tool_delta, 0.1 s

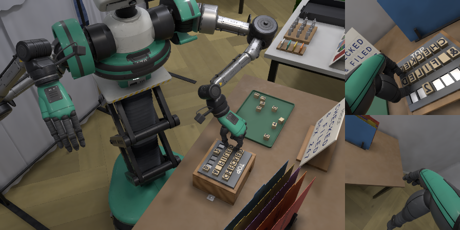R -291 589 561, 0 100 0, 48 0 -88, 96, tips 15 -12 123, 21 106 124, 4 106 125, -13 107 122, -28 104 102. L 168 853 707, -1 100 0, -85 -1 53, 9, tips 15 -30 124, 15 -63 125, 7 -45 63, -11 -43 56, -22 -42 51. Base. Camera 954, -3 70 72, 100 5 0

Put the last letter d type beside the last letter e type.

R500500500t500500500i500500500m500500500r500500500 L500501497500500500503t500503500i500497500m500500500r500500500l501501501 B500500500
